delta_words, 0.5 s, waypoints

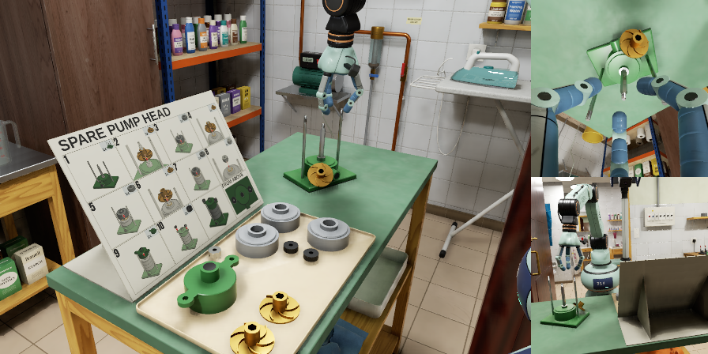R 175 275 1029, 1 99 11, -96 -2 27, 44, tips 0 -30 147, 26 15 147, -25 15 146. Base. Camera 1296, 0 42 91, 100 -1 0

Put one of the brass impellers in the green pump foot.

R left 5 down 47 near 52 tipaway 21 cw 1 tipright 1 open 1t500500500i501500500m499500500 B500500500
